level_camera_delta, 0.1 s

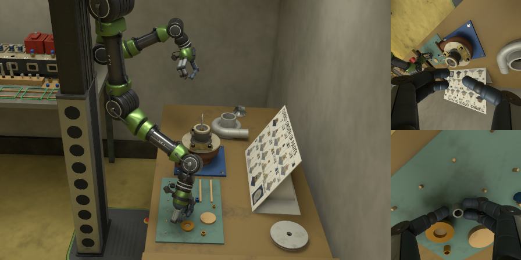R 2 1182 1245, 4 100 8, 51 -9 86, 21, tips 0 -19 128, 12 19 131, -12 19 131. L 10 861 1807, 13 81 -58, 60 40 69, 21, tips 0 19 129, 12 -18 131, -12 -19 130. Base. Camera 1184, 2 53 85, 100 -4 0

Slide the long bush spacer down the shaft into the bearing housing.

R500501501500500500493t500504501i500496500m500495500 L500500500500500500501t500500500i500499500m500500500 B500500500
